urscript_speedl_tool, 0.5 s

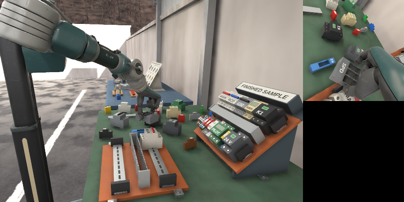R -17 261 735, 0 100 -1, 65 0 76, 32, tips 16 14 124, 15 78 125, 6 45 62, -10 42 56, -22 41 51. Base. Camera 390, 0 27 96, 100 0 0

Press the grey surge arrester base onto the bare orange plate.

speedl(in_tool([0.006, -0.168, 0.013, -0.01, -0.01, -0.87]), a=5)
rq_move(210)
set_thumb([0.000, 0.000, 0.000])
set_index([0.000, 0.000, 0.000])
set_middle([0.000, 0.000, 0.000])
set_ring([0.000, 0.000, 0.000])
set_little([0.000, 0.000, 0.000])
set_base([0.000, 0.000, 0.000])
